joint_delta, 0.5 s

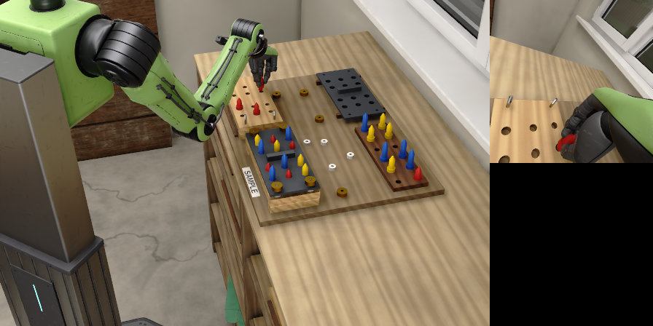R joints 32 -2 87 -82 -3, 639 -137 98, 0 0 -100, 100 6 0, 8, tips 15 33 124, 24 55 126, 7 57 125, -10 41 61. Torso joints 815. Base. Camera -805 -963 1060, 68 42 -60, 50 -86 -4

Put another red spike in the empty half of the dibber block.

R497501477525500492t501504499i499497499m500498499r500500500 B500500500
